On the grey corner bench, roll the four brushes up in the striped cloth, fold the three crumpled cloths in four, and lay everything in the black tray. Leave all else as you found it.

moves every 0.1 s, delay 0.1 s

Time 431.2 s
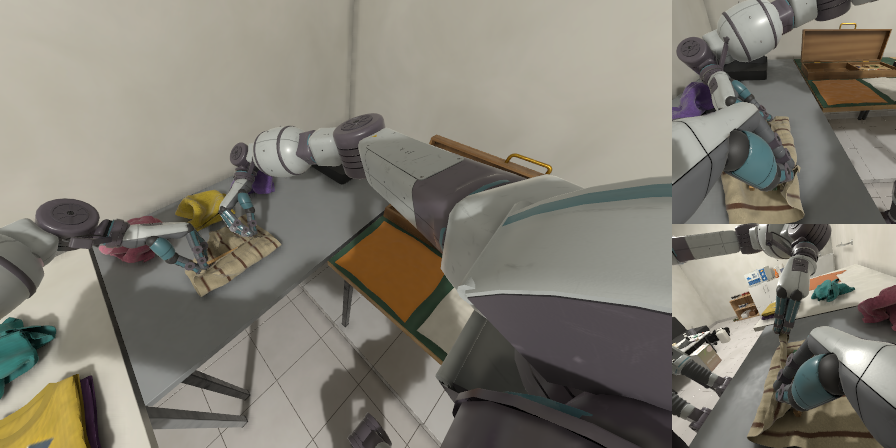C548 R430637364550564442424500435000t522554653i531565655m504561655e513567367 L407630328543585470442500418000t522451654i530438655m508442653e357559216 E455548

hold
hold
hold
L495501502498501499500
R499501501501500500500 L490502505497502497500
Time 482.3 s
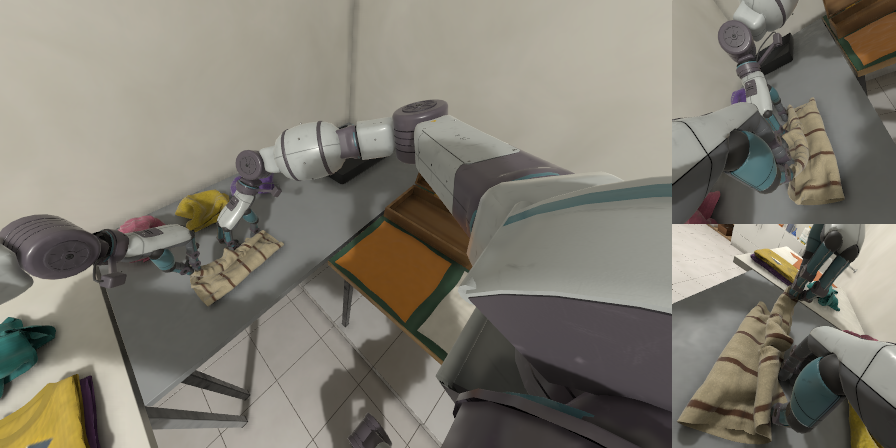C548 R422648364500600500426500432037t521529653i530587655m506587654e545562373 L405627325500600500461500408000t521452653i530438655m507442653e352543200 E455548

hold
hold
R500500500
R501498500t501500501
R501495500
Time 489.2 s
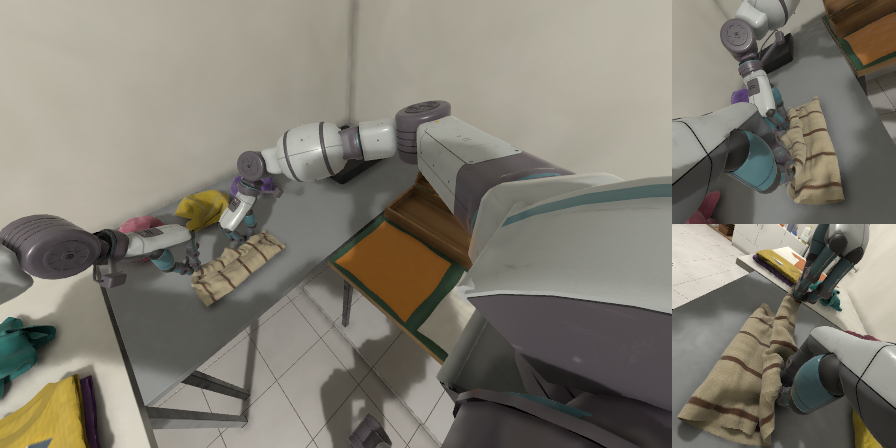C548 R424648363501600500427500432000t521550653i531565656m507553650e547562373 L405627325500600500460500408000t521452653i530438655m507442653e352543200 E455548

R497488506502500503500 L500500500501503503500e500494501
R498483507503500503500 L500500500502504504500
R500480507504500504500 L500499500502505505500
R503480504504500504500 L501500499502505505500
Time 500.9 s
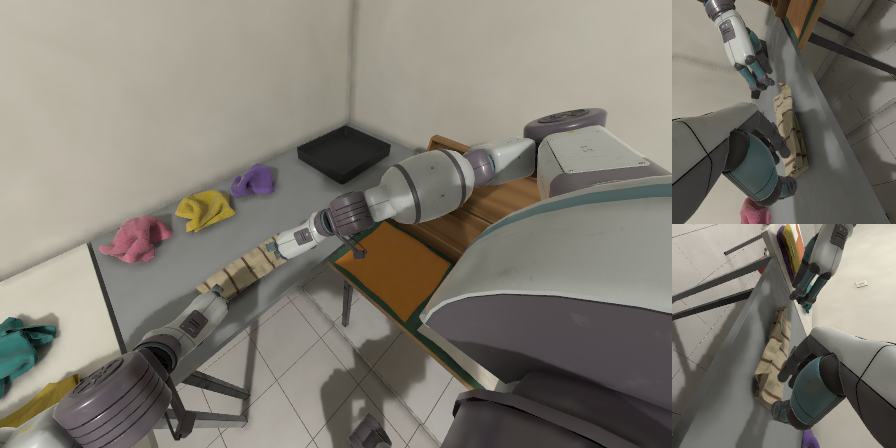C548 R464633348468578554412498452030t521533653i530583654m506583654e610559355 L418633296446578533451503413030t521467653i530417655m506417655e356575174 E455548

R499491507491511494500 L491491501494489491500
R498492507490511496500 L491492501496489490500
R498492508490512498500 L491493501498488490500e498494500
R499494508490512499500 L490494501499488490500
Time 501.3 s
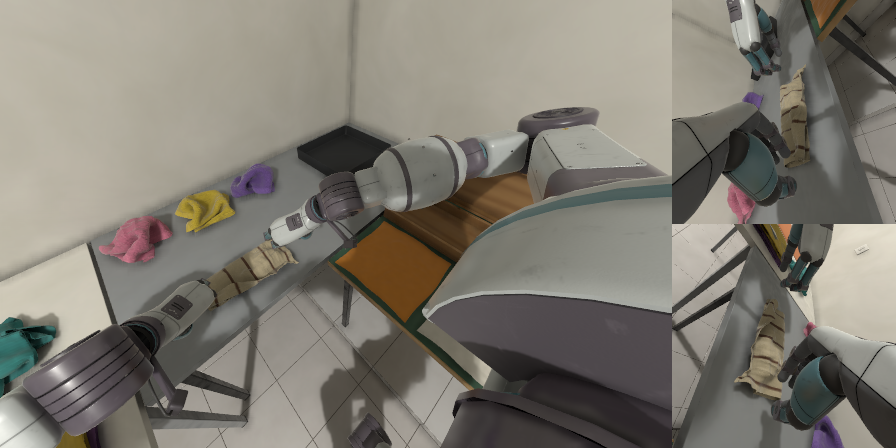C548 R464629351484588545405499469030t521533653i530583654m506583654e606558357 L415629296455588516468501405030t521467653i530417655m506417655e355571176 E455548

R498495509490512500500 L490495502500488491500
R497495510491512500500 L489495503500487491500
R496495510491512500500 L489495503500487490500
R496495511491513500500 L488495504500488490500
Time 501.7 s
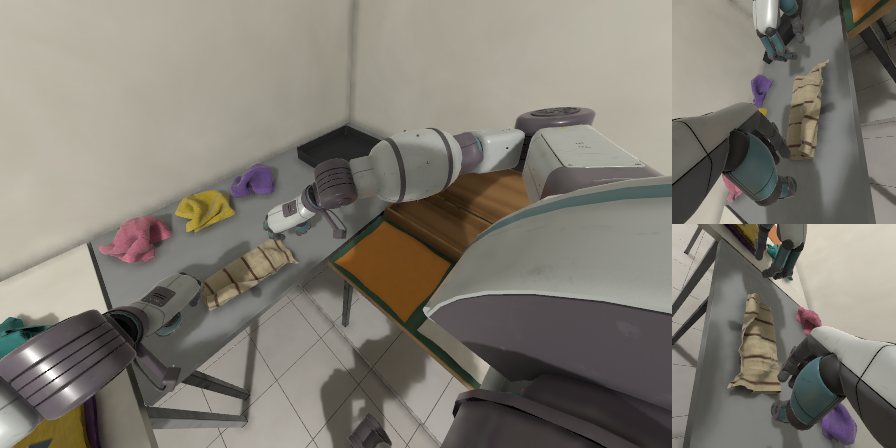C548 R464627354491593536401496485030t521533653i530583654m506583654e605559358 L411628296464593509484504401030t521467653i530417655m506417655e355570175 E455548

R496496511490513500500 L488496504500488491500
R496497512490512500500e494497504 L487496505500488491500
R495496513491512500500e493498504 L487496506500487490500e499497498
R494496512491513500500 L487497506500487490500
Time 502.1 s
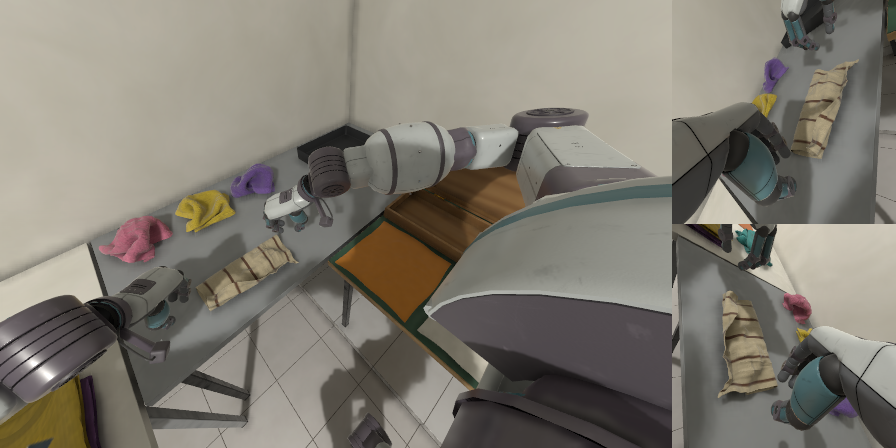C548 R463626358497597523400496504030t521533653i530583654m506583654e603559359 L406626298477597503503504400030t521467653i530417655m506417655e355571174 E455548

R493497512490513500500 L486497506501488491500
R494499512491512500500 L486499506500488491500
R494498512492511501500 L487499506500489492500
R495499510493509501500 L490499506500491493500
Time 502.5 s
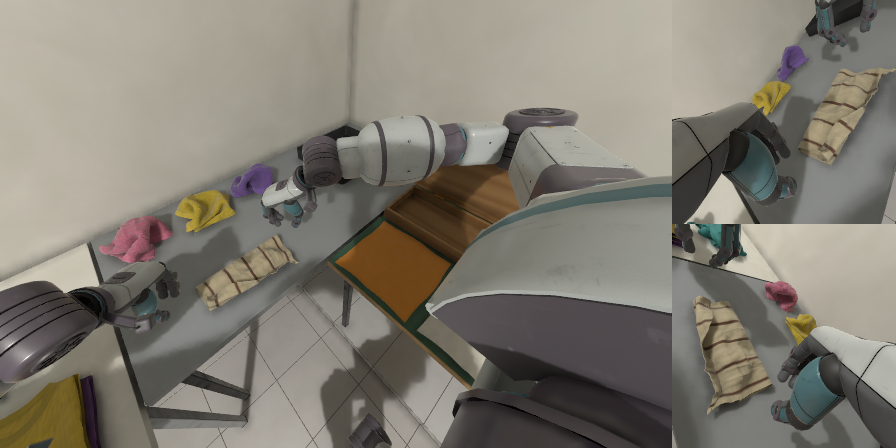C548 R460625362500600509403498523030t521533653i530583654m506583654e600560361 L401625300491600500522502403030t521467653i530417655m506417655e355570173 E455548

R496500507495507500500 L492500504500493495500
R497500505497505500500 L494499503500495496500
hold
R500499501
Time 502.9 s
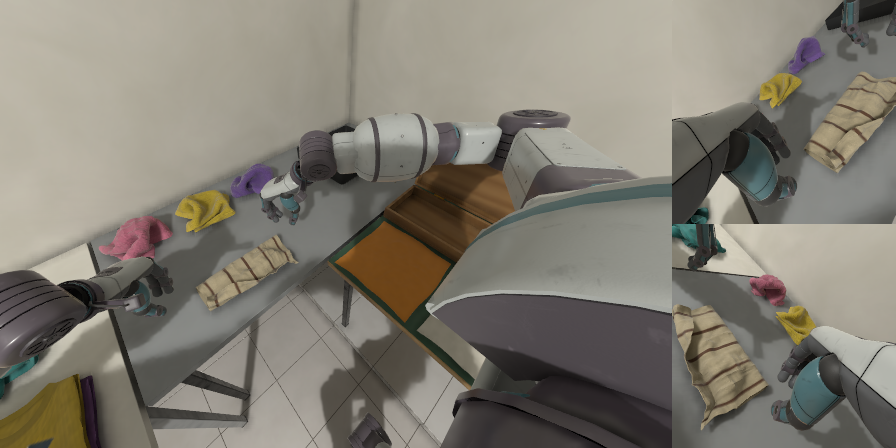C548 R458625365500600501406500534030t521533653i530583654m506583654e597561361 L398625302500600500533500406030t521467653i530417655m506417655e355571173 E455548

R500500500500500500500
hold
R500500500
hold
L501501504501499500500
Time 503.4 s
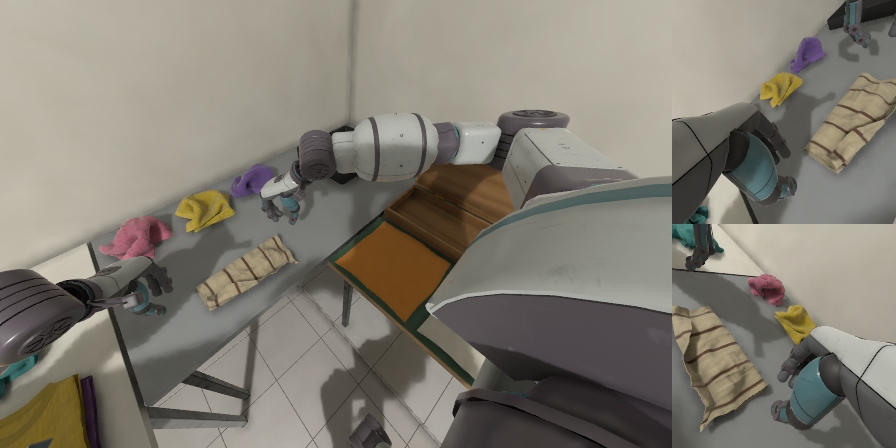C548 R458625366500600500406500534030t521533653i530583654m506583654e597561362 L398625302500600500533500406030t521467653i530417655m506417655e355571173 E455548

L503501510502499501500
L507503518503498501500
L509505525505497502500e502510524
L511508528505497502500
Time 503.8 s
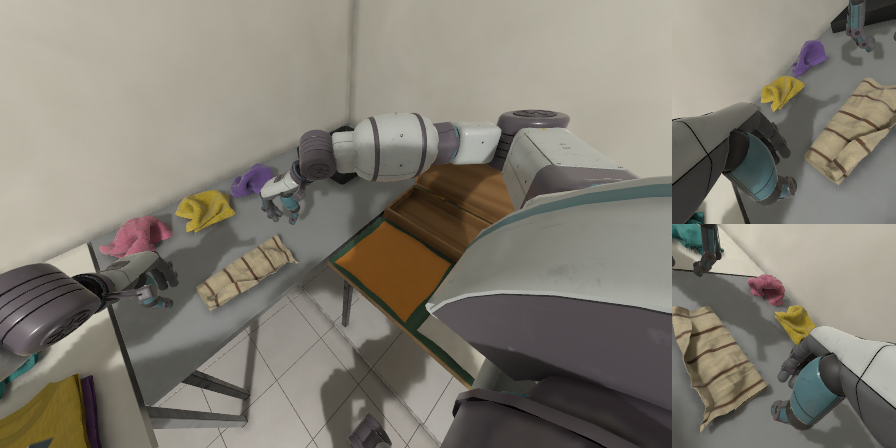C548 R458624366500600500406500534030t521533653i530583654m506583654e597561362 L400626309499600504536504407030t521467653i530417655m506417655e356574180 E455548

L513509527506497502500
L514510525506496502500
L516512522506496503500
L516513520505498503500e509518521
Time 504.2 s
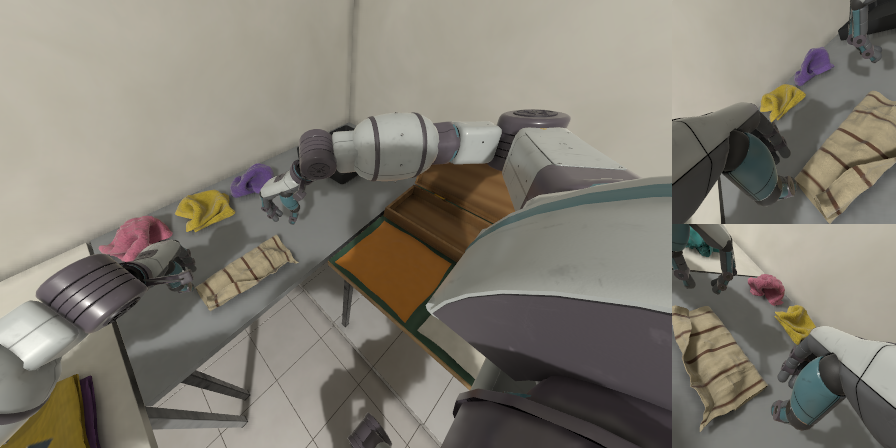C548 R458624366500600500406500534030t521533653i530583654m506583654e598561362 L406630320495599512541513410030t521467653i530417655m506417655e359582191 E455548

L517516518505499502500e510517519
L516517516504500502500e509516516
L514518513503500502500e509517513
L510515511503500501500e508514509
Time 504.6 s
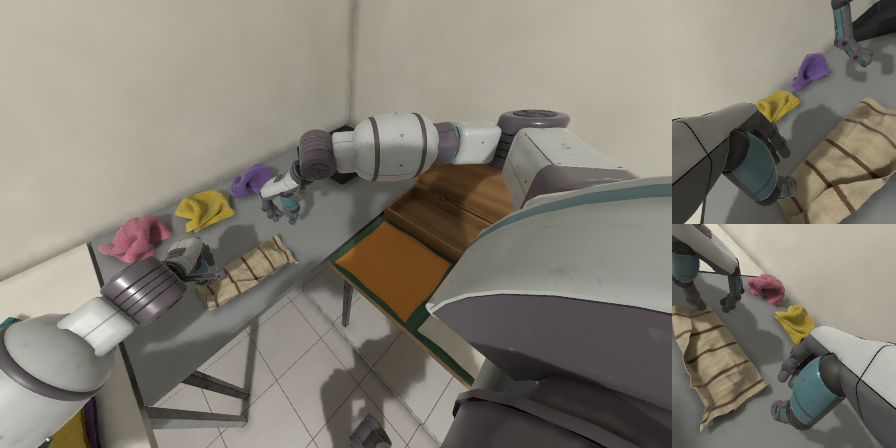C548 R458624366500600500406500534030t521533653i530583654m506583654e597561361 L412636327492598516541518411030t521467653i530417655m506417655e362587196 E455548

L508512508e506510506
L506508504502500500500
hold
hold
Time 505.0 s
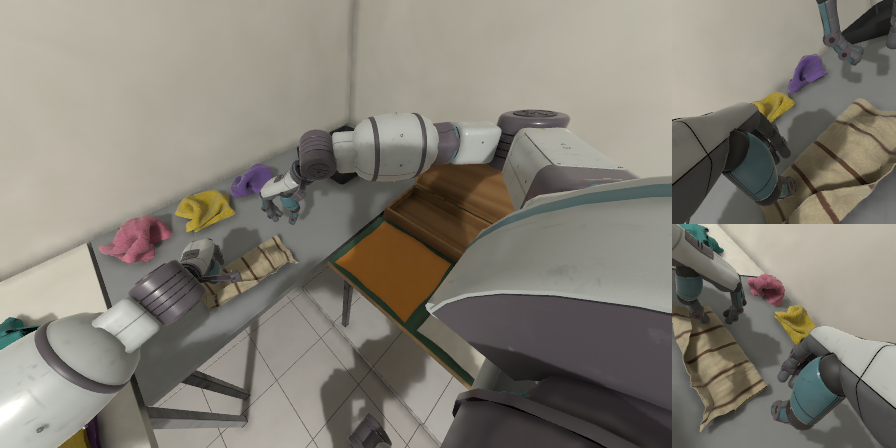C548 R458624366500600500406500534030t521533653i530583654m506583654e597561361 L415641330492598519541521411030t521467653i530417655m506417655e364592200 E455548

hold
hold
L502501499500500501500
L504502497
L507503494501500501500
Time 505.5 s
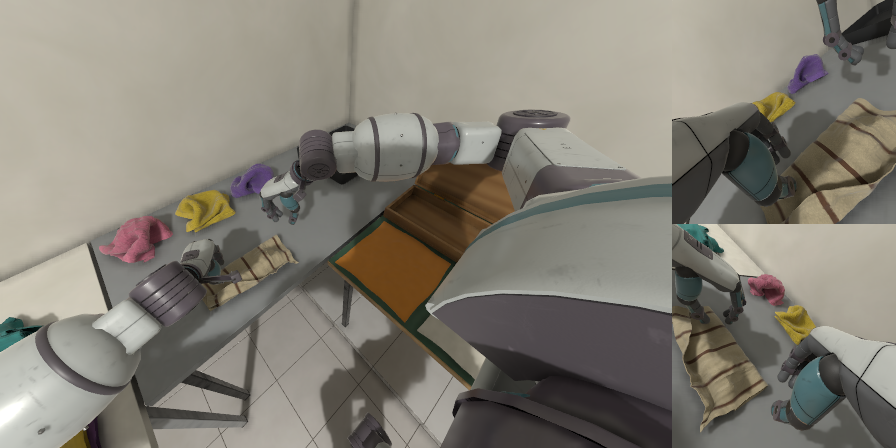C548 R458624366500600500406500534030t521533653i530583654m506583654e597561362 L415641330491598520541521411030t521467653i530417655m506417655e365593199 E455548

L509503492503500502500
L510503491503500502500
L509502491503500502500
L509501491503501501500e501504493
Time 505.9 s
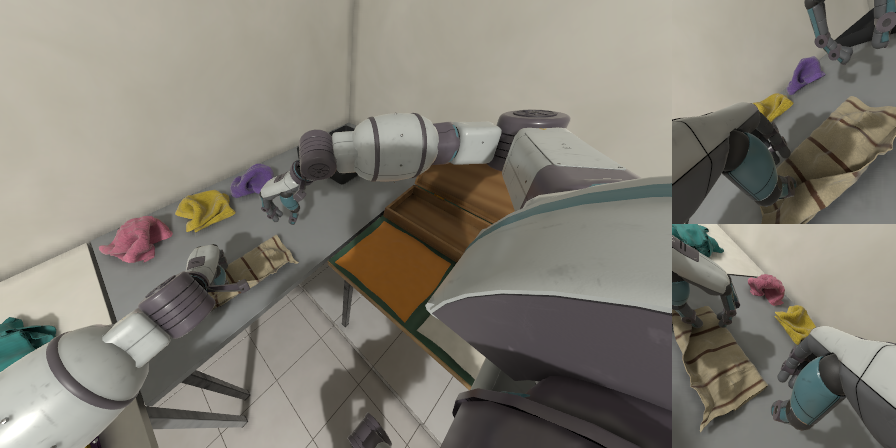C548 R458624366500600500406500534030t521533653i530583654m506583654e597561362 L418642327489597522541525412030t521467653i530417655m506417655e366596197 E455548

L510501490503500501500e501504493
L509500490504500502500e502505493
L510500490504500502500
L509501490503500502500
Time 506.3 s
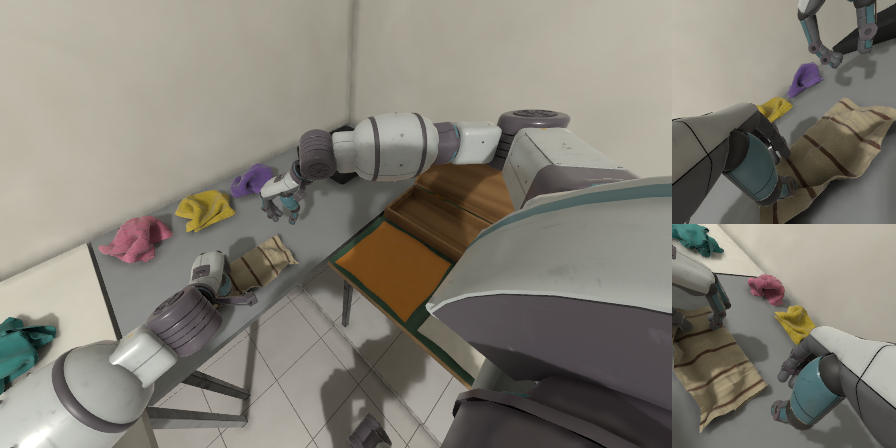C548 R458624366500600500406500534030t521533653i530583654m506583654e597561361 L423642322487595528540531414030t521467653i530417655m506417655e367599193 E455548

L509501491503500502500
L509502491504500501500
L509503490504500501500
L509504489503500502500
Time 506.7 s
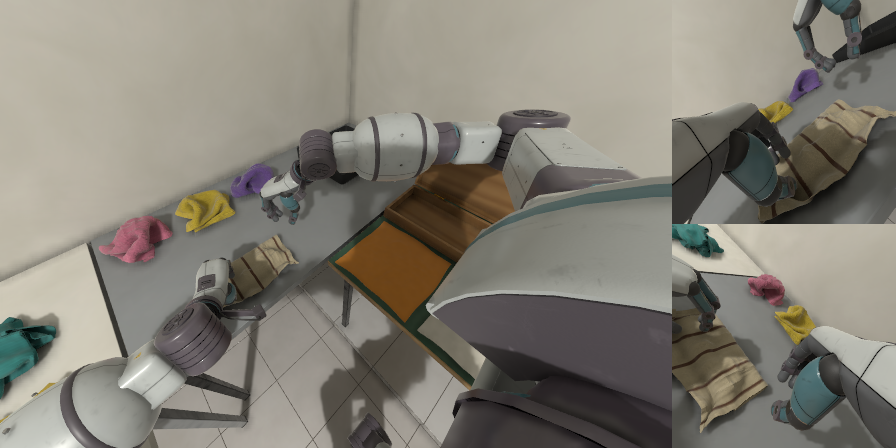C548 R458624366500600500406500534030t521533653i530583654m506583654e597561361 L426642319485593533539536415030t521467653i530417655m506417655e368601191 E455548

L508503490503500502500e503505493
L508503491504500502500e502504493
L506503493e503505493
L505504495502500501500e502505495
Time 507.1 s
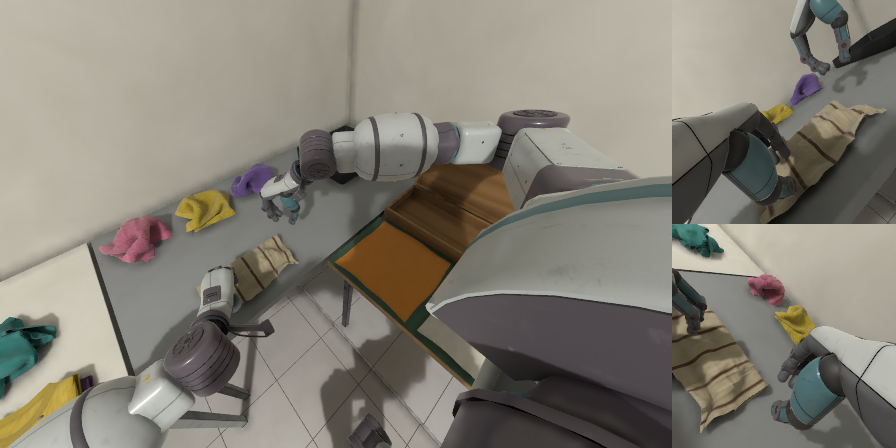C548 R458624366500600500406500534030t521533653i530583654m506583654e597561362 L429643315482591538538542417030t521467653i530417655m506417655e370604187 E455548

L503502496e502503496
hold
hold
hold
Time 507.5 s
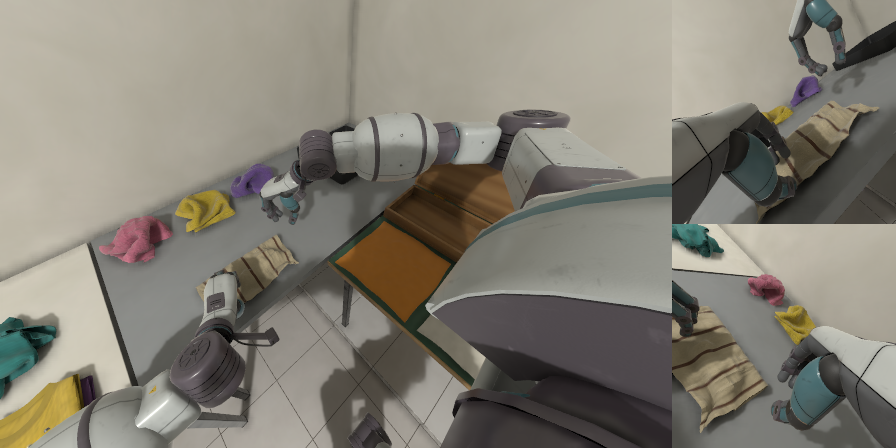C548 R458624366500600500406500534030t521533653i530583654m506583654e597561362 L431644313481590539538543418030t521467653i530417655m506417655e371606186 E455548

R499501500500501500500t500498500i500502500m500502500 L500495499499501499500
R499501499500502500500t500495500i500505500m500506500 L499490496498501499500
R497501497500503500500t500491500i500508500m500509500 L497484494496502498500
R496501496500503500500t500490500i500510500m500510500 L496482493494502497500
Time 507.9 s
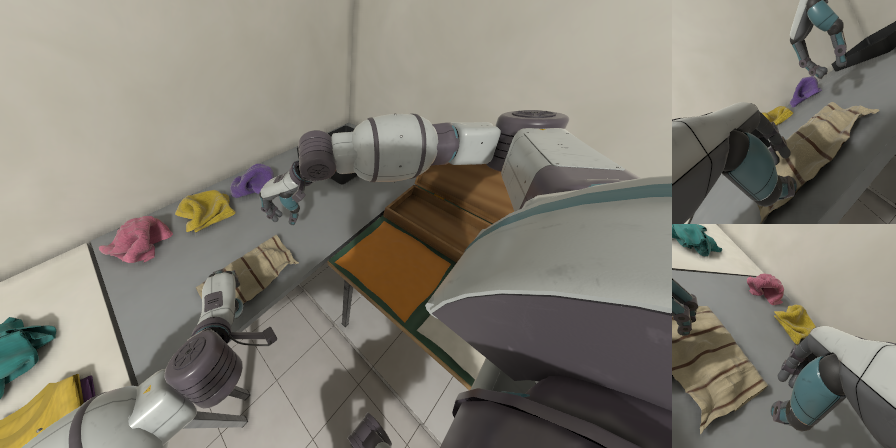C548 R458625365500600500407500536037t521529653i530587654m506587654e597562362 L431642312483591538537541417030t521467653i530417655m506417655e369603185 E455548

R495502494499504500500t500489500i500511500m500510500 L493481493494502497500e487478500
R494502494500505500500t500489500i500511500m500510500 L491484493494502497500
R492502493500505500500t500489500i500511500m500511500 L487486493494502498500
R491502492500505500500t500489500i500511500m500511500 L485487494494502498500
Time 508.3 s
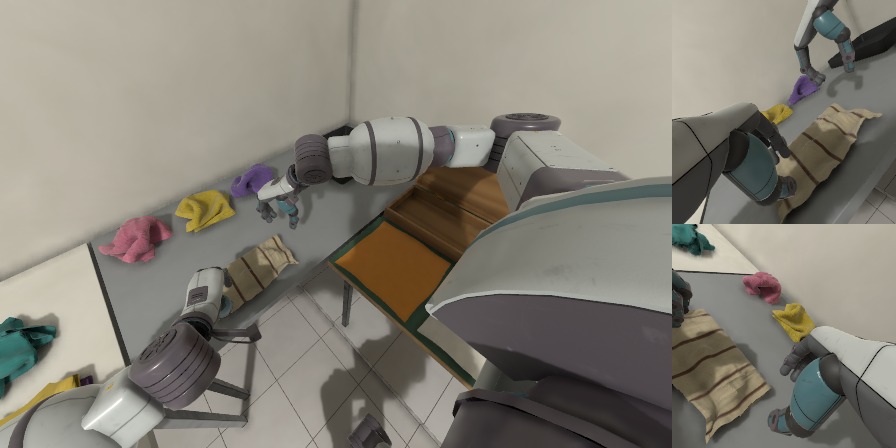C548 R456625363500600500409500541061t521517653i530599654m506599654e595563362 L428635309487594531536534413030t521467653i530417655m506417655e365596184 E455548

R490503490500505500500t501490500i500510500m500510500 L481489494495501498500
R489503490500505500500i500506500 L479490495495501498500
R488503489500505500500 L478491495495501498500e490476488
R487503488500505500500 L477490497495502498500
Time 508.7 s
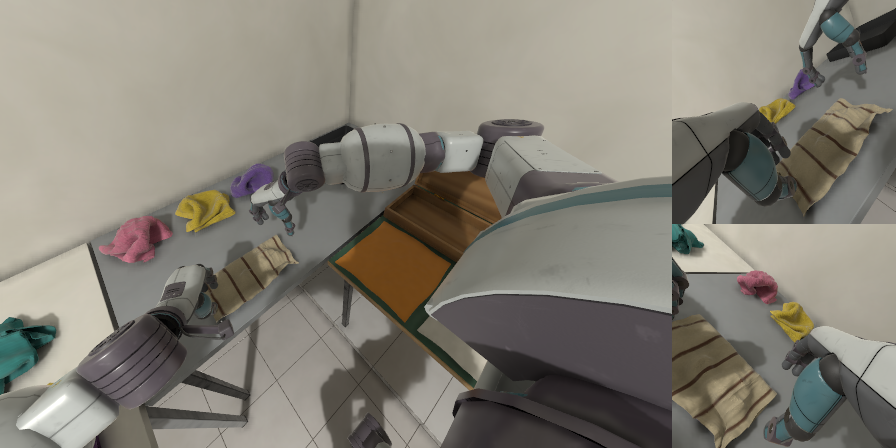C548 R452626360500600499412500548086t521505653i530612655m506612654e590567364 L421630306490597524535526410030t521467653i530417655m506417655e361588180 E455548

R487503488500505500500t500499500e481508505 L476491497495502498500
R487504488500506500500 L476493497495501497500
R487503487501506500500 L477494497495501498500
R487504487501505500500 L479494498495502498500
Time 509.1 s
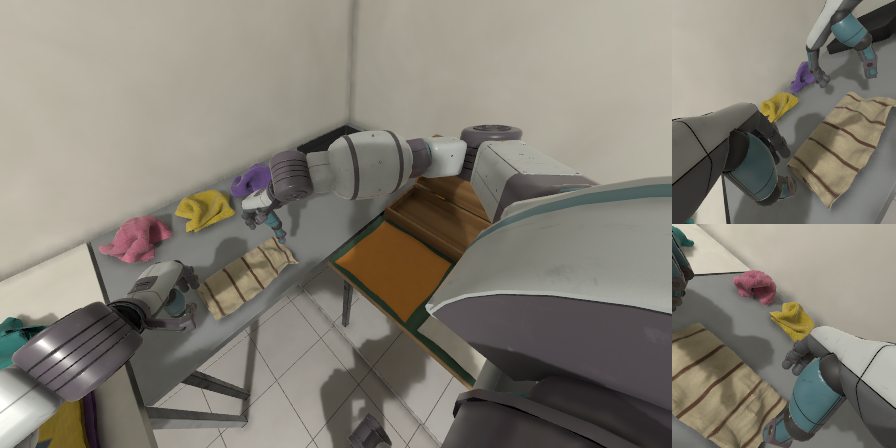C548 R446627354500600499416500555088t522503653i530612655m506612654e582571365 L411627305494598517534518408030t521467653i530417655m506417655e357578175 E455548

R487505487500505500500 L480495499495502498500
R487507487500505500500 L480496499496502499500
R486508486500505499500 L481496500496503499500
R486508485500505499500 L480497500496503499500e497485496
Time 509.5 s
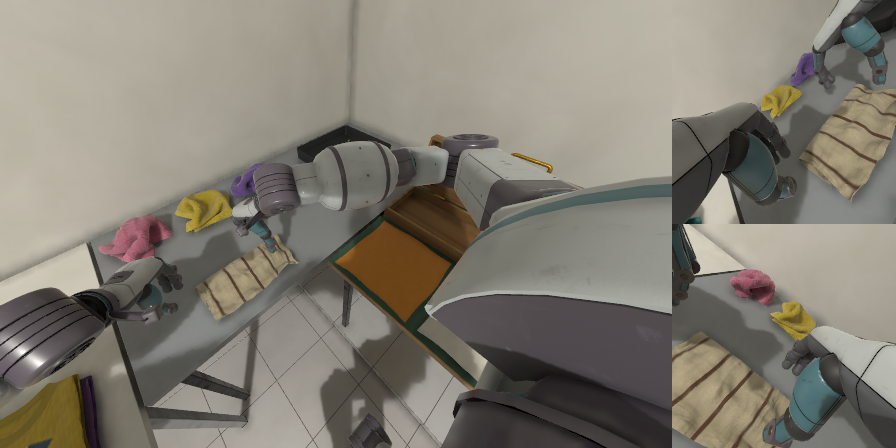C548 R441630349500600500421500561088t522503653i530612655m506612654e573577366 L402625304497599510531511406030t521467653i530417655m506417655e355573172 E455548

R485509486500506500500 L480497501496502499500
R486510486500506500500 L481498501496502499500
R487510487500504500500 L483498502496502498500
R488508489501503500500e481509499 L486498502497502499500
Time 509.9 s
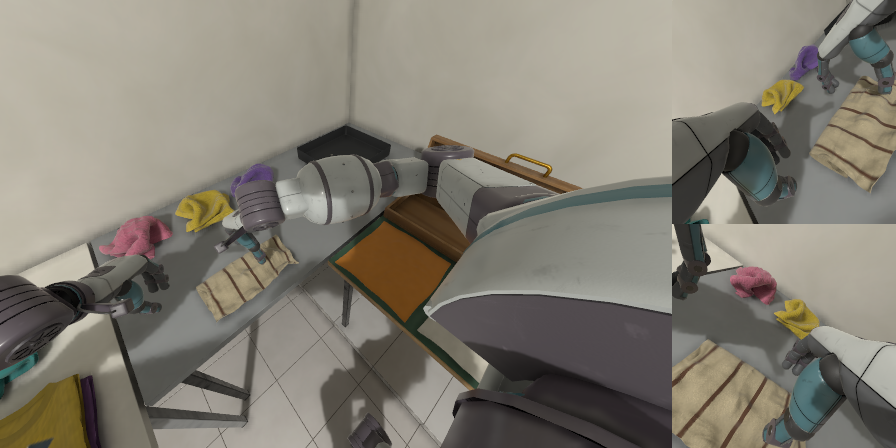C548 R435634343500600499426501568088t522503653i530612655m506612654e563584366 L394624304498600504528504404030t521467653i530417655m506417655e354567171 E455548

R491506491500503500500 L489499501498502499500
R494504493500502500500 L492500501
R497502496500501500500 L496500501499500500500
hold
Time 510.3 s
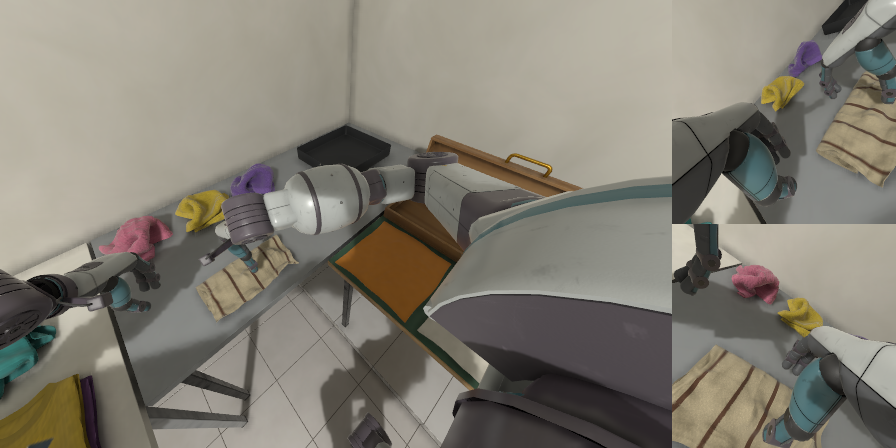C548 R431636339500600499429501571088t522503653i530612655m506612654e557587365 L389623304500600501525501403030t521467653i530417655m506417655e354565170 E455548

hold
hold
hold
R500503500
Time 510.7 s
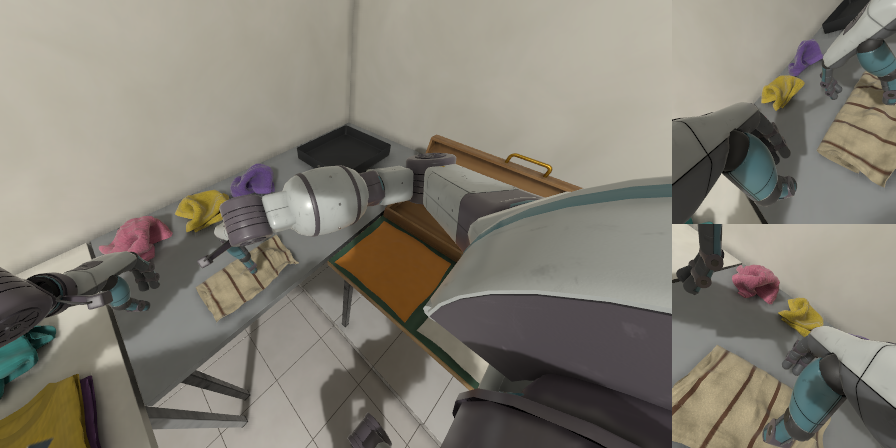C548 R430637339500600500430500571088t522503653i530612655m506612654e556587365 L389623304500600500525500403030t521467653i530417655m506417655e354565171 E455548

R500505500
R500506500 L500500500
R500506500
R500506500
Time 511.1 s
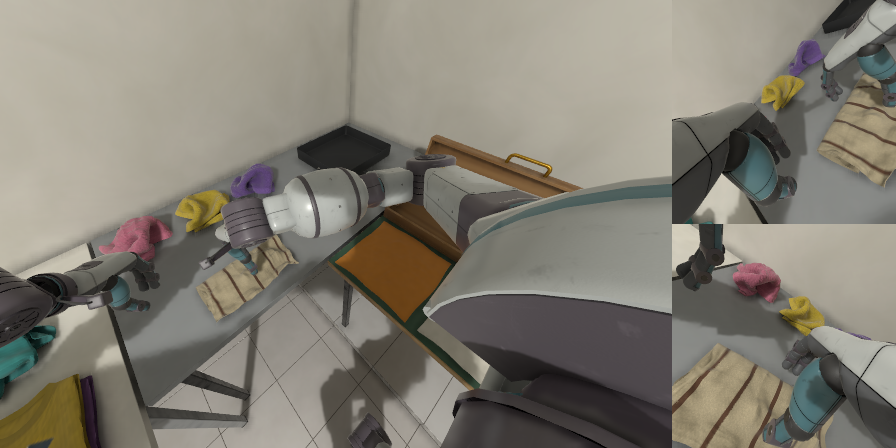C548 R430639339500600499430501571088t522503653i530612655m506612654e556588365 L389623304500600500525500403030t521467653i530417655m506417655e354565171 E455548

R499506500
R499506500
R500506499
R500506499
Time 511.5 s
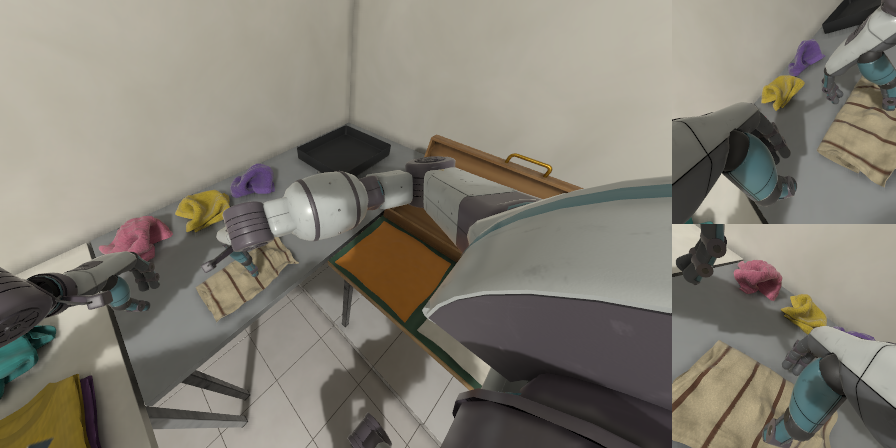C548 R430641339500600500430500571088t522503653i530612655m506612654e557589364 L389623304500600500525500403030t521467653i530417655m506417655e354565171 E455548

R500506500
R500506500
R500506500
R499506499
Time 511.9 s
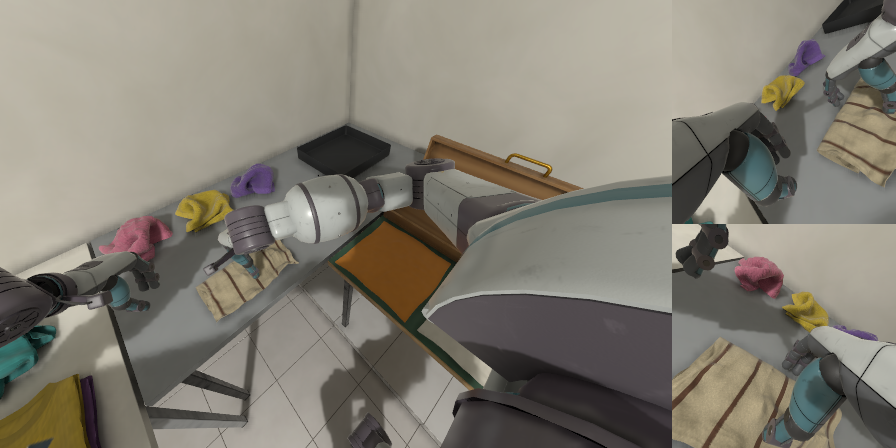C548 R430644338500600499430501571088t522503653i530612655m506612654e557590364 L389623304500600500525500403030t521467653i530417655m506417655e354565171 E455548

R499505499
R500505499501500501500
R500506500
R500506500
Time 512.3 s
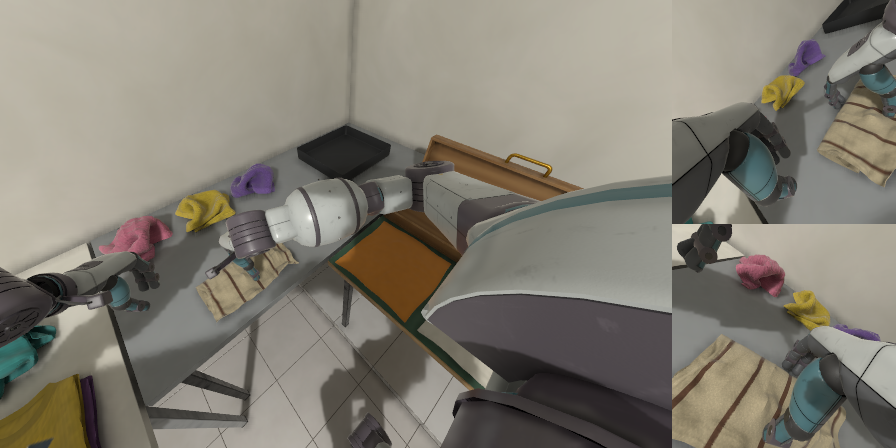C548 R430646338500600500430500571088t522503653i530612655m506612654e557592363 L389623304500600500525500403030t521467653i530417655m506417655e354565171 E455548

R500505500
R500505500e499499501
hold
Rt500501500
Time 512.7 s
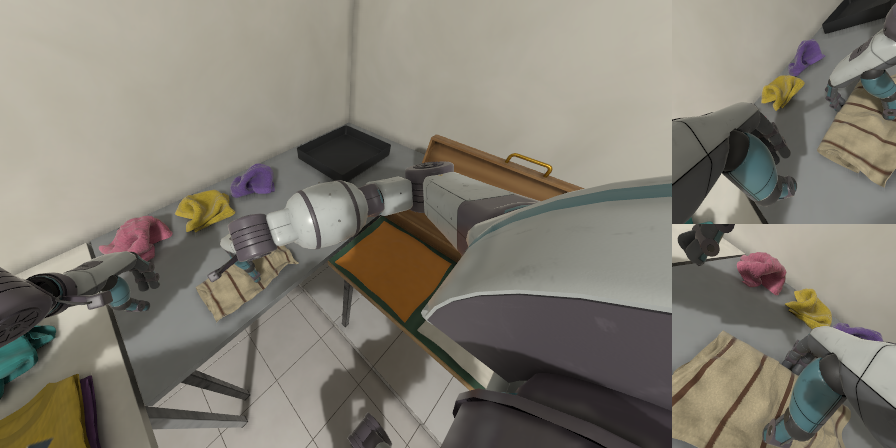C548 R430648338500600500430499571089t521503653i530612655m506612654e557592363 L389623304500600500525500403030t521467653i530417655m506417655e354565171 E455548

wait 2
Rt500503500i500497500m500497500
R499500500500500499500t500506500i500493500m500494500
Rt500509500i500490500m500491500
Rt500512500i500489500m500490500
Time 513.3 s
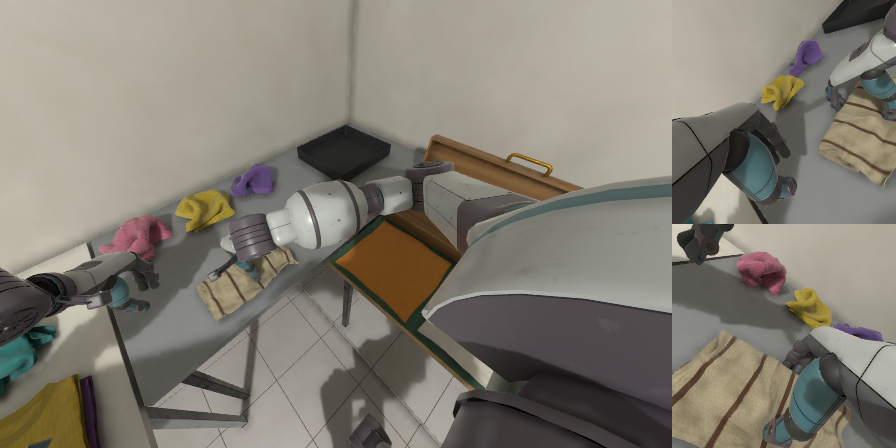C548 R430648338500600500430500571084t522505653i530609654m506609654e556592363 L389623304500600500525500403030t521467653i530417655m506417655e354565171 E455548

Rt500501500i500488500m500489500
Ri500501500m500488500
Rt500506501i500499500m500500499
Rt500514501i500496500m500500499
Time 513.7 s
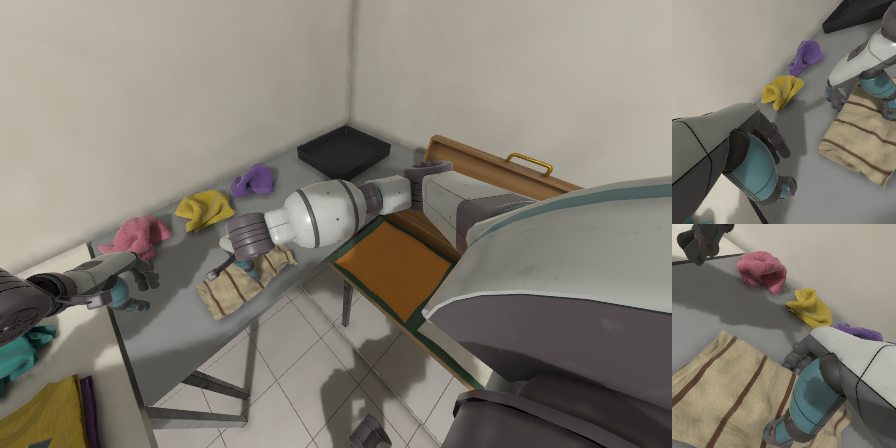C548 R430648338501600500430500571078t521503653i530603655m506600655e556592363 L389623304500600500525500403030t521467653i530417655m506417655e354565171 E455548

Rt501518500i500492500m500498499
hold
hold
hold
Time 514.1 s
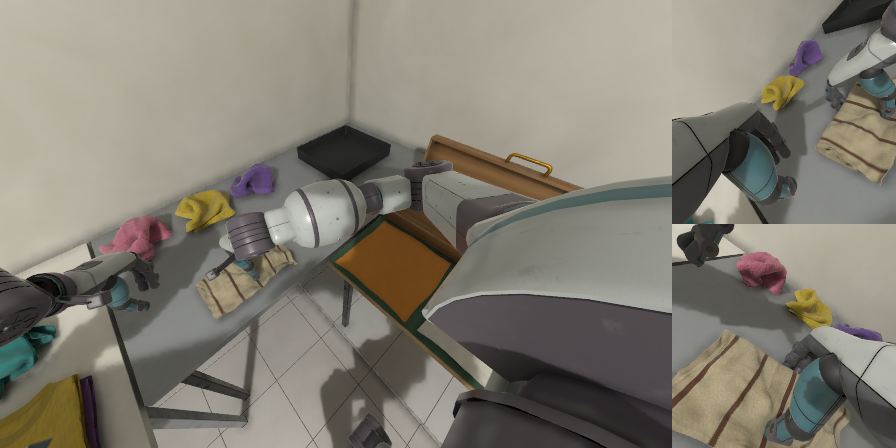C548 R430647338501600500429500571075t520508653i530605655m506603654e556591363 L389623304500600500525500403030t521467653i530417655m506417655e354565171 E455548

hold
Rt501510500
Rt501507501i500495500m500497500
hold
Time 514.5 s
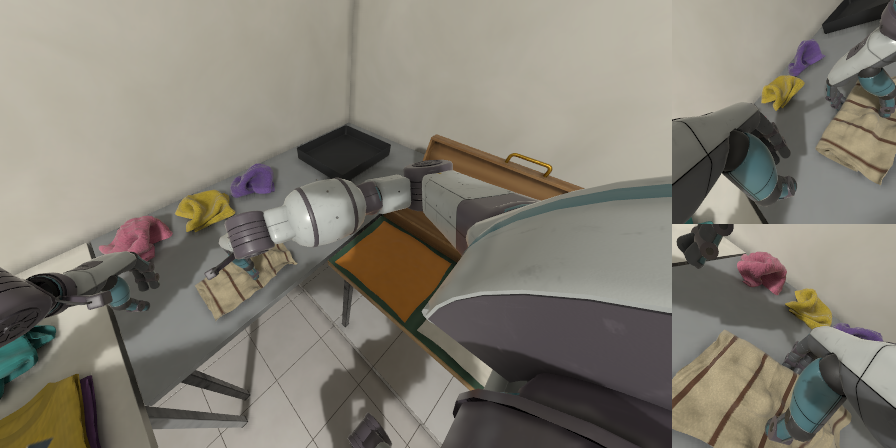C548 R430647338501600500430501571073t521509653i530604655m506602655e556591363 L389623304500600500525500403030t521467653i530417655m506417655e354565171 E455548

Rt501508500
Rt501510500i500494500
Rt501511500i500493499
Rt501508500i500494499
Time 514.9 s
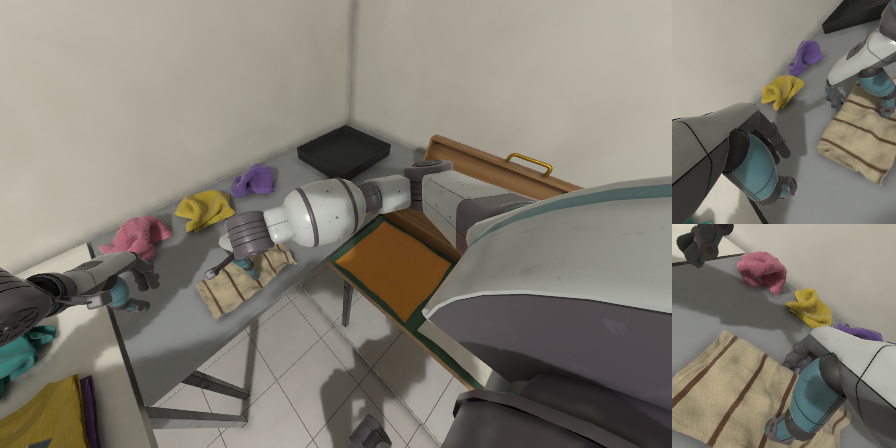C548 R430647338501600500429501571073t521509653i530604655m506602655e556591363 L389623304500600500525500403030t521467653i530417655m506417655e354565171 E455548

Rt501507500
hold
hold
R504505504
R507505508501501502500
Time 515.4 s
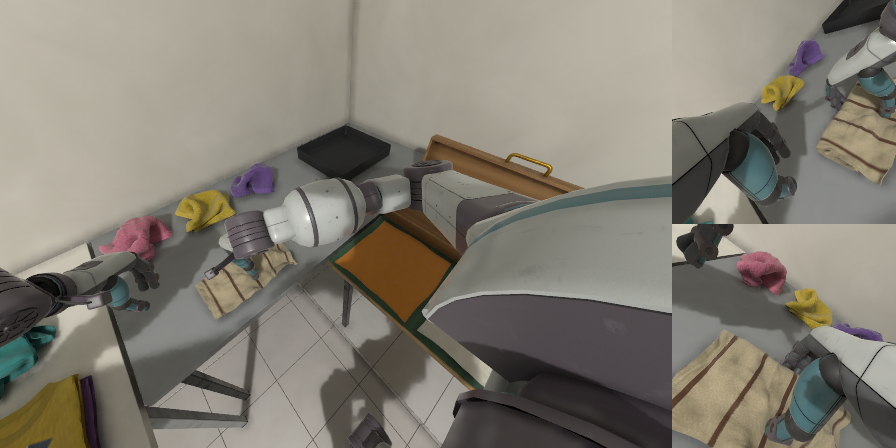C548 R430647338501600500430501571073t521509653i530603654m506601655e556591363 L389623304500600500525500403030t521467653i530417655m506417655e354565171 E455548

R511504512
R515505516
R516505518
R516505518
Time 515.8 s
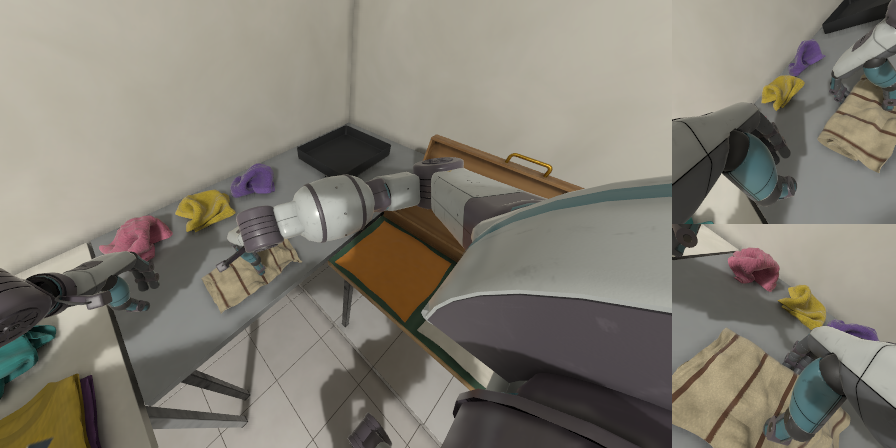C548 R434647343500600500430500572073t523508653i530604654m506601655e561590364 L389623304500600500525500403030t521467653i530417655m506417655e354565171 E455548

R516505518t499508500e523489500
R517505518e523488500
R517505518e522489499
R517505517
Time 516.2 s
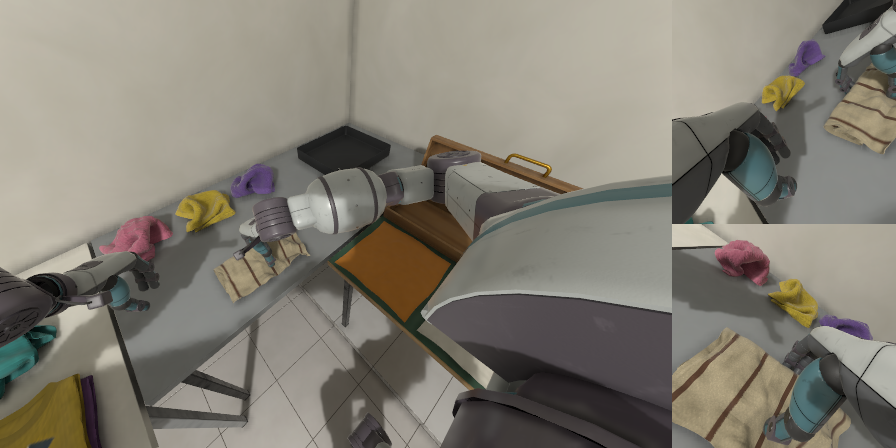C548 R441647351500600500430500572073t523509653i530604654m506601655e570585364 L389623305500600500525500403030t521467653i530417655m506417655e354565171 E455548

R516505517
R516505517
R517505518
R517505518
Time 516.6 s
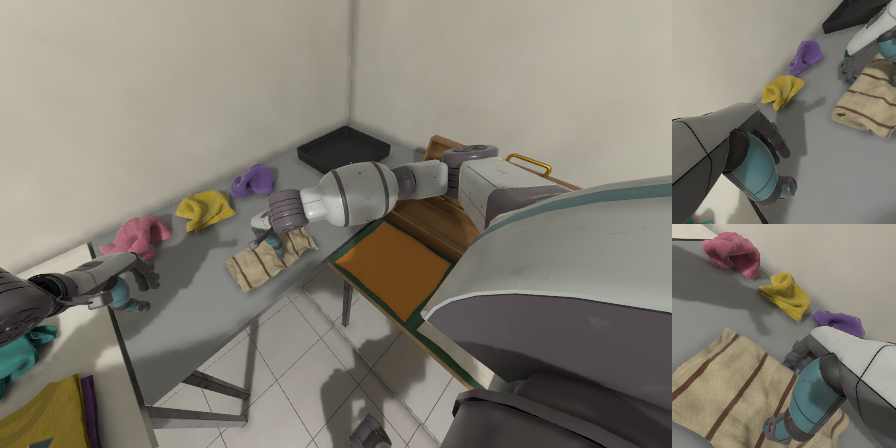C548 R447647357500600499430500572073t523509653i530604654m506601655e578581364 L389624305500600500525500403030t521467653i530417655m506417655e354565171 E455548

R517505518
R516505518501499501500
R517505518
R517505517
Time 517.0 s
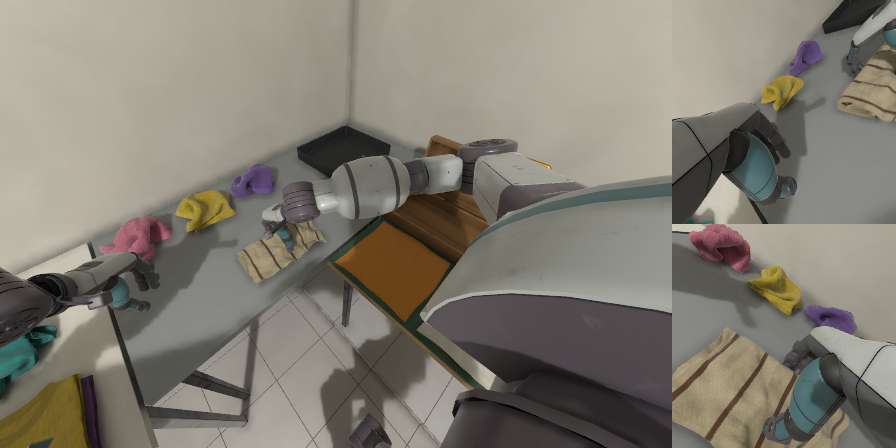C548 R454647365500600499430500571073t523509653i530604654m506601655e587576362 L389623305500600500525500403030t521467653i530417655m506417655e354565171 E455548

R515505515e515489498
R513505513
R510505510
R508505508
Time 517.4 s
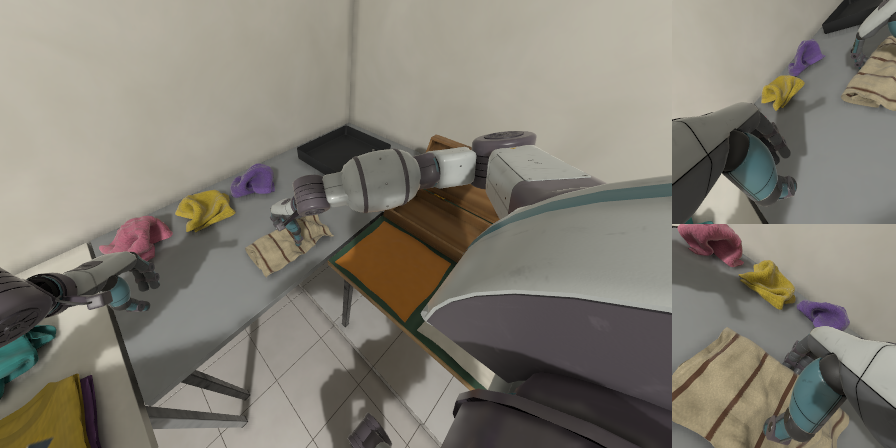C548 R459647370500600499430500571073t523509653i530604654m506601655e591572362 L389623304500600500525500403030t521467653i530417655m506417655e354565171 E455548

Rt498508500
hold
hold
Rm500498499
hold
hold
Rm500498500
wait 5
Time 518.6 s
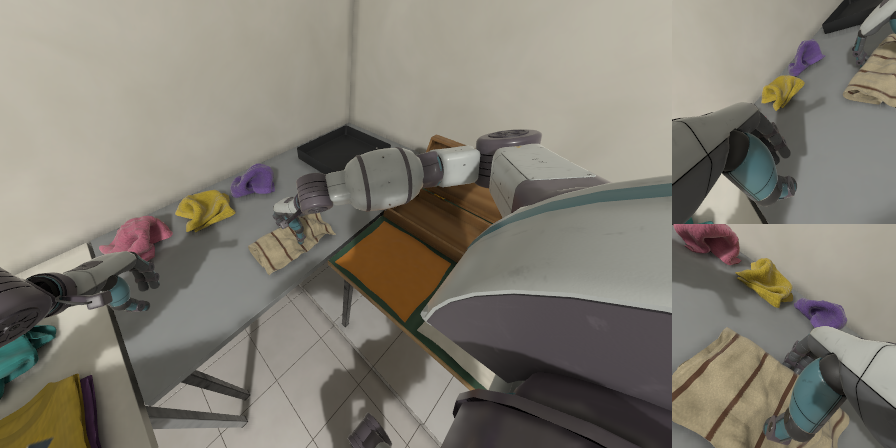C548 R460647371500600499430500571073t523509653i530604654m506601654e593571361 L389623304500600500525500403030t521467653i530417655m506417655e354565171 E455548

hold
hold
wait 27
R504505505
R508505509
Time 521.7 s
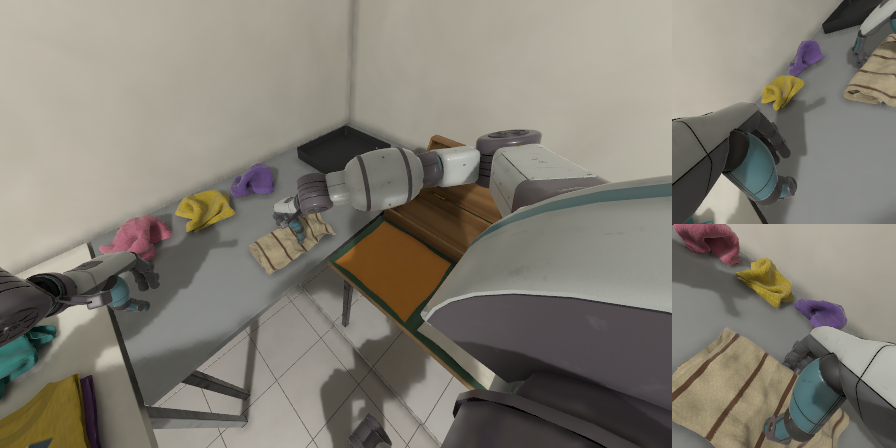C548 R460647371500600499430500571073t523509653i530604654m506601654e593571361 L389623304500600500525500403030t521467653i530417655m506417655e354565171 E455548

R512504513
R515503517
R516503519
R516503518
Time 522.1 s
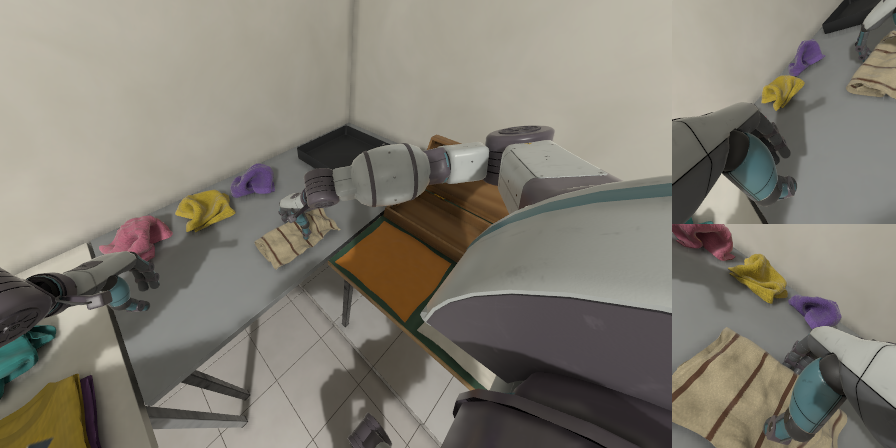C548 R465647377500600500430500571072t523509653i530604654m506600654e597569360 L389623304500600500525500403030t521467653i530417655m506417655e354565171 E455548

R516503518
R516503518
R516503518501500500500
R516503518
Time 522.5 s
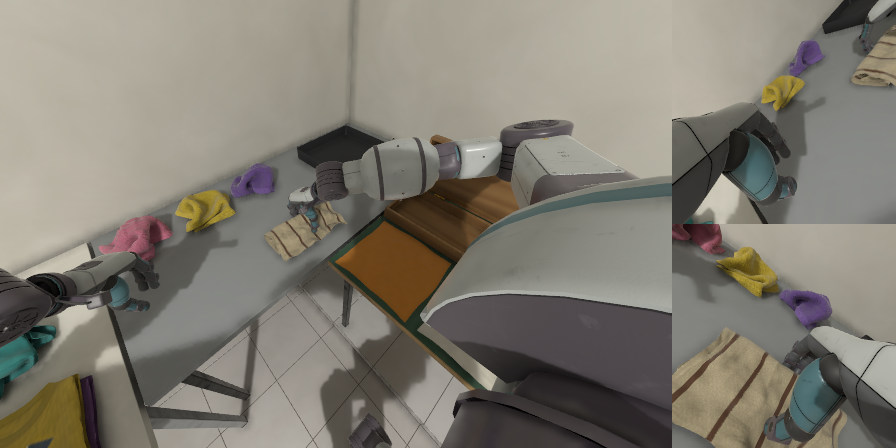C548 R471647384500600500430500571072t523509653i530604654m506601654e602565359 L389623304500600500525500403030t521467653i530417655m506417655e354565171 E455548

R516503518
R517503518
R517503517
R517503518
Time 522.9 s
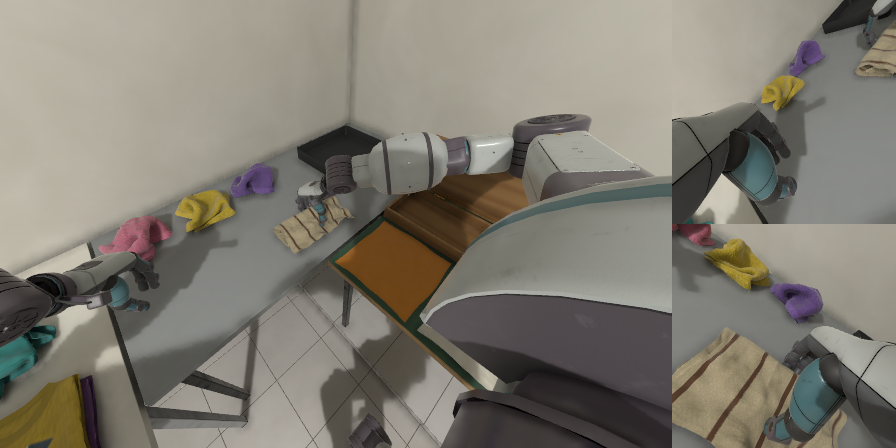C548 R478647391500600500430500571072t523509653i530604654m506601654e607561356 L389623304500600500525500403030t521467653i530417655m506417655e354565171 E455548

R516503518
R516503518
R517503518
R516503518
